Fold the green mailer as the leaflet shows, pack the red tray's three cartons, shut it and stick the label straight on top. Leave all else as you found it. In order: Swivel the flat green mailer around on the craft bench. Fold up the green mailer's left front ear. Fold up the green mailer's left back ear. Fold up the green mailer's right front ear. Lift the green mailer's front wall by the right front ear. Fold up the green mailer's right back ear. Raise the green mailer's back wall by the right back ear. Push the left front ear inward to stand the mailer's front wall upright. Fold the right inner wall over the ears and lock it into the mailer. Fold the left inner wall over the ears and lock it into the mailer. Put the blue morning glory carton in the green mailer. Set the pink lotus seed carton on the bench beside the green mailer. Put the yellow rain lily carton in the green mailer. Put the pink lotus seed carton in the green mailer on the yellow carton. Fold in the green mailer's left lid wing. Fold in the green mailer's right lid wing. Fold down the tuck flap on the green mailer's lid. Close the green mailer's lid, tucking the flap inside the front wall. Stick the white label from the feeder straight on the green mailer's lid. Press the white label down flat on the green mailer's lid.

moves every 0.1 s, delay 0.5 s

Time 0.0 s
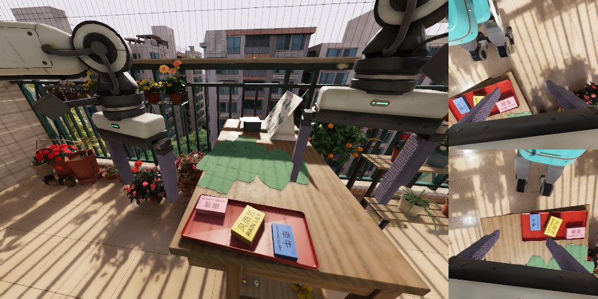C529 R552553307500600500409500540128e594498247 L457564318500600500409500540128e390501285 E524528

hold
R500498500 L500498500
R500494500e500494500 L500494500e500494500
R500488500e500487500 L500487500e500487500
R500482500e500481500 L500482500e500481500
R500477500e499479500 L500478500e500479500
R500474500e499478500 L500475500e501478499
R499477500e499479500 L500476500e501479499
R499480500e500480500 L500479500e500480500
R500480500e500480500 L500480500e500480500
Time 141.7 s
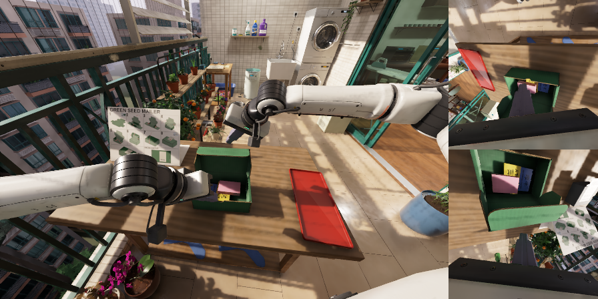C538 R504585372467579552410458506000e597528311 L493603320541581541410542506000e394544267 E482538

hold
hold
hold
R499506494
R499512489
R499513490
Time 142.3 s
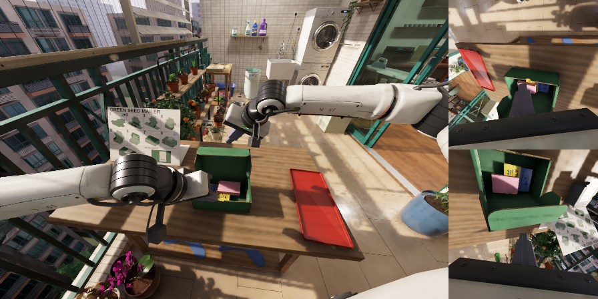C538 R504585371467579552410458506000e597528311 L493603320541581541410542506000e394544266 E482538

R499510492
R499508485
R499507475499500500500
R498509468497498500500
R497511466493497500500
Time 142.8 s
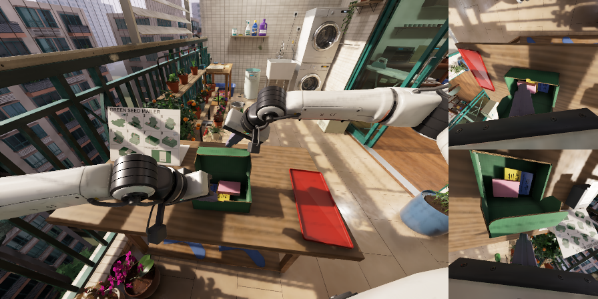C538 R503588368467579552410458506000e597529311 L493603320541581541410542506000e394544266 E482538

R497513473491496501500
R498512481490496501500
R499511485490495501500
R499512486490495500500 L500501501
R499518484488494500500 L501508508
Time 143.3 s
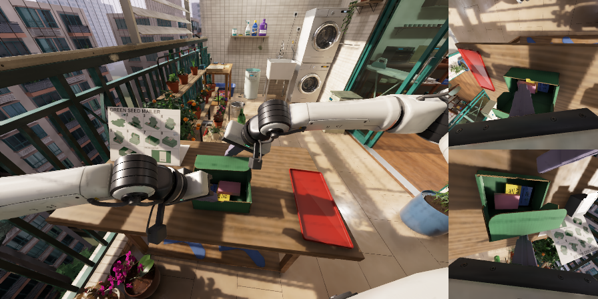C538 R503592357466580550410458506000e599531311 L493603320541581541410542506000e394544267 E482538

R498522482486494500500 L502516515
R499517488491496500500 L502520518
R500508495 L501519517
R500504498499500500500 L500514516
R500505497 L500511513
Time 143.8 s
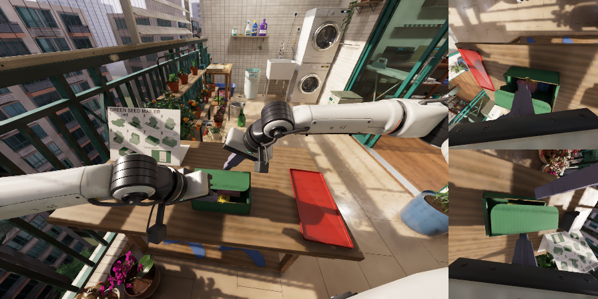C538 R502598347461587532410458506000e601533310 L493604321541581541410542506000e395545267 E482538

R500510496 L500510507
R500514494 L499509499
R500512495 L495502489
R500508497e500498500 L489494482
R500509498e498500501 L473487483499499501500
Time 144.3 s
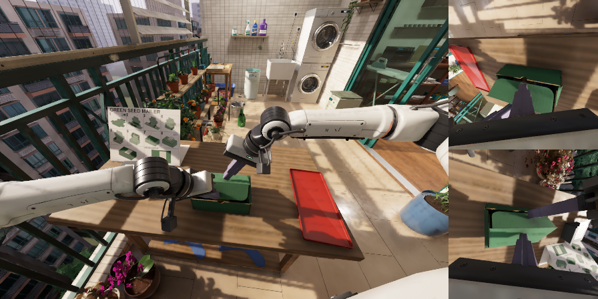C538 R501604342460589520410458506000e601535310 L494613329541581541410542506000e398550269 E482538

R500513497e499503501 L459483485498499502510
R500517498e500507501 L452485481495498503507
R500518499e498508502 L451491475492497504509
R500517500 L451494472490496506500
R500517500 L451495470490496507509
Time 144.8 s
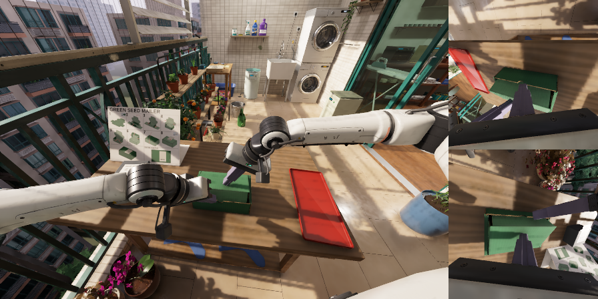C538 R501609340460589520410458506000e601536310 L490613325541581541410542506000e395550267 E482538

R500515500 L451496470490495507500
R500512500 L451496470489495507505
R500509500 L451495470489495507500
L451495470490495507504e487490467
L450495470490495508500e490490469
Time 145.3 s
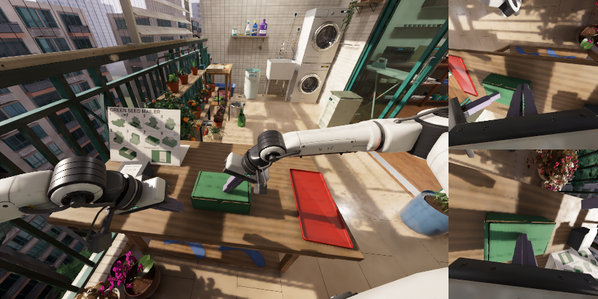C538 R501618339460589520410458506000e600540311 L464608313532589533407535497005e380543251 E482538

R501506500 L450495470490495508504
R500498500 L451495470490495508500
R500486500 L450495470490495508504
R500467501 L450494470490495509500
R500456501e505480496 L454494471491495508500
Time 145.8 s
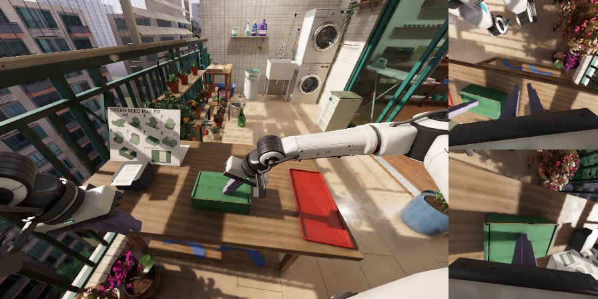C538 R501620339459589521410457506000e600541312 L438605296518596520404522483022e371538233 E482538

R500470499e503484497 L471496482495496505500
R500490499 L489499493
L499500500499500501500
hold
R503500499500499499510 L499500503501498500500
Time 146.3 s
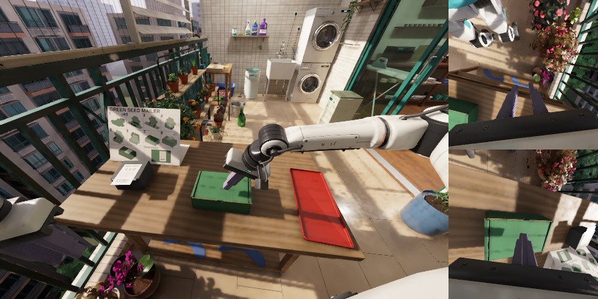C538 R501611339460589520410458507000e600539311 L411601280503600504404504471030e368537216 E482538

R523498493499494493509 L497502521511489496500
R544496486499490487515 L496502540522480492503
R554495482498487485500 L495501548526476488500
R556495481497486484516 L494500550526475485500
R556495482496486484500 L493499551526476482500
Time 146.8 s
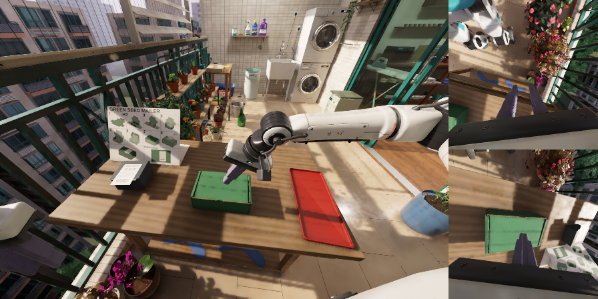C538 R501605338460589520409458506000e601534310 L406600277500600501405501469030e367537212 E482538

R556495482495486484522 L493498550526477480500
R556494482494486485500e515497483 L493497549525479477500
R552494483494487486500 L493497548525481475500
R533496489496492491500 L492498546523483475503
R512499496 L492500543521486475500
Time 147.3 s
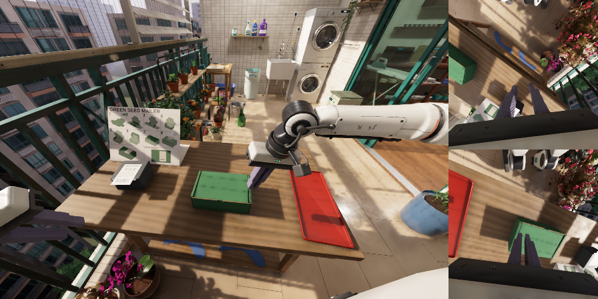C538 R526603331479597511403480488014e610533303 L404601299511590542426535442033e367540203 E482538

L494505534517490480500
R500501500500500499500 L497513523511494487500
L499516517507497490500
R500500500 L499517516506498491500
L498520515506498493500
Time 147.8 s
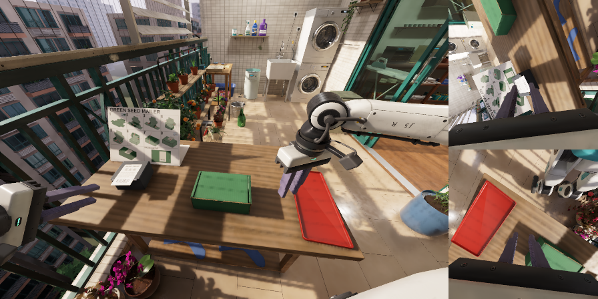C538 R549601323498600501405499469030e619533294 L400601325521556580474582450033e367545199 E482538

L497528511503498496500
L497529507
L499517504
hold
hold
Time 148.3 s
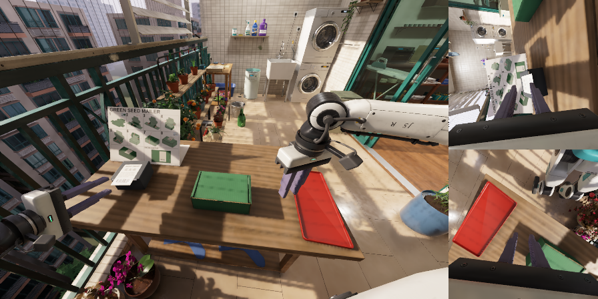C538 R549601323499600501405500469030e619533294 L399608336525535590498593464036e368555206 E482538

hold
hold
hold
L500499500
hold
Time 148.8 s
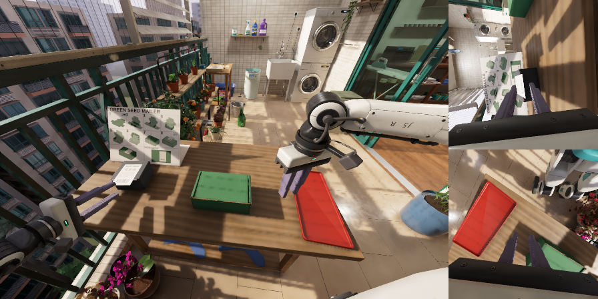C538 R549601323499600501405500469030e619533294 L399617339524533591501594466036e370565210 E482538

hold
L499500510
L499500519
L499500523
L499500520500500501464
L500499512
L500500504
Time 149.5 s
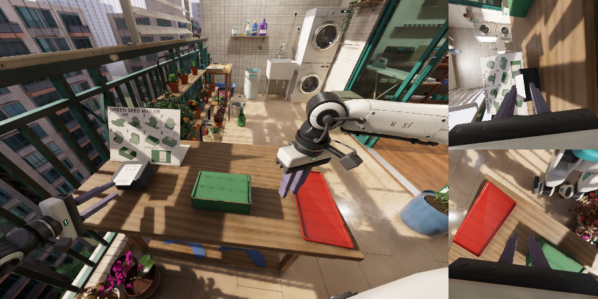C538 R549601323499600501405500469030e619533294 L399617339524533591501594466036e370565209 E482538

hold
hold
hold
L500499500
L500494500
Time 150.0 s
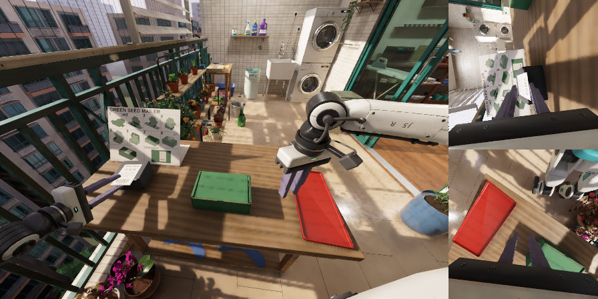C538 R549601323499600501405500469030e619533294 L398617349524533591500594466023e371564219 E482538

R498500502500501501493 L500487500
R490500515503506506500 L500471500
R481501528505512512485 L503456500500500499500
R477501534505515515500 L516456499498500499500
R476501535505515516494 L532465498496501500500
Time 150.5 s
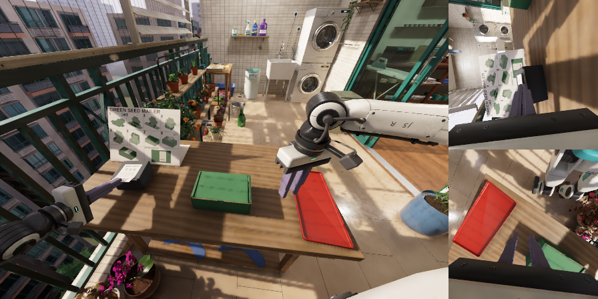C538 R549601323499600501405500469030e619533294 L398617349524533591500594466000e371564219 E482538

R475500535505515517500 L545480498495502500500
R475500535504515517492 L551492498495502500500e504511513
R475503536503514517500 L553498498495502501500
R474507533503513517500e496505505 L554498497495502501500
R477515523502509512500e493503508 L554499497494502500500
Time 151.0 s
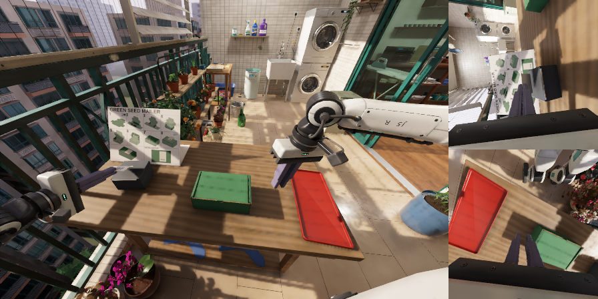C538 R542601333485599507402487483015e619534294 L401600349524534591501594465000e369555217 E482538

R483520511501504506500 L553498497494502500500
R490515503 L553499497494502500500
L554499497495503500500
L554498497495503500500e520504538
L554498497494502500500e523502540
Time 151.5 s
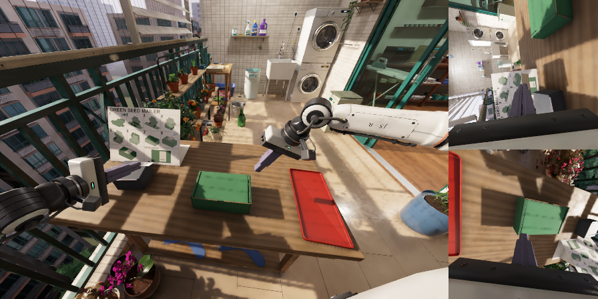C538 R528603352460589520410458507000e618537296 L428594347526543586498590456000e371560224 E482538

L554499497494502500500e528502540
L554499497494502500500
R500501500 L553498497495502501500
L553499496494502500500
L553500496494502500500
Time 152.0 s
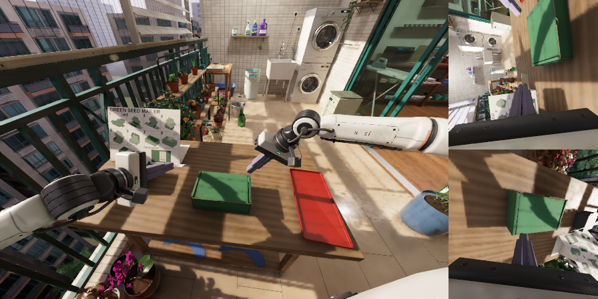C538 R523608355456587522412453510000e615538299 L457594346530552580496585447000e379565243 E482538

L551503496495502500500
L537512497497502500500
L520518499498501500500
L507513500
L501505500
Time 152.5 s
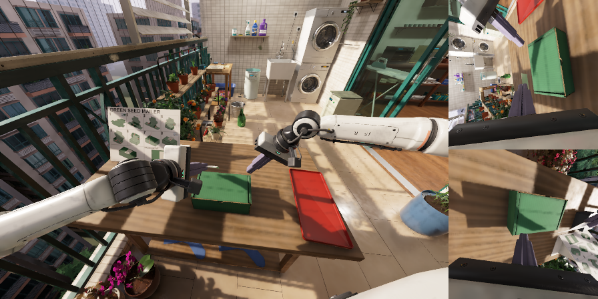C538 R524609355456587522412453510000e615539299 L486593344532560573494578438000e397566264 E482538

hold
hold
L500503500500501500500
L500507499500502500500
L499512494
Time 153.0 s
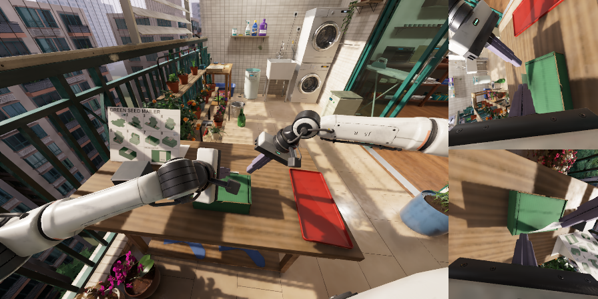C538 R524609355456587522412453510000e615539299 L503599343533565568493574433000e410568272 E482538

L498516487
L498518486
L499516489
L499509494
L500503498
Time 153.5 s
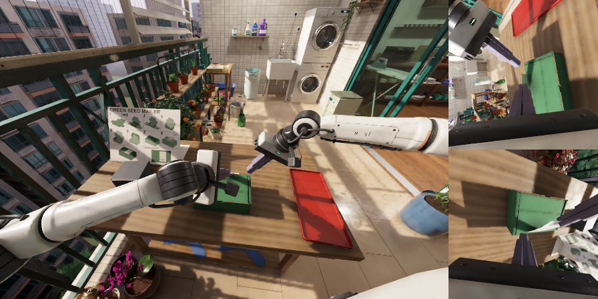C538 R524609355456587522412453510000e615539299 L503600343534565568492574434000e410569271 E482538

L500501499
hold
R498500500 L500501500
R485502502 L499507497
R471506504 L498513495
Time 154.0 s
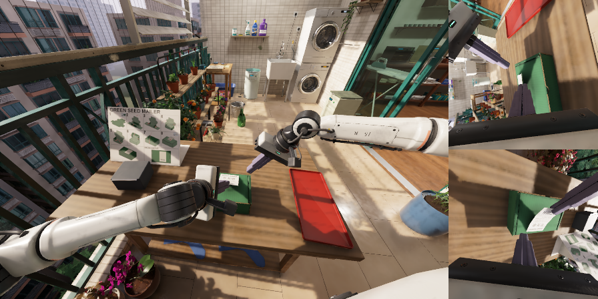C538 R524609355456587522412453510000e615539299 L502608337535565568491574434000e408574268 E482538

R465510505 L497515495
R468513505 L499513497
R475517503 L500508498
R482518502
R491517501
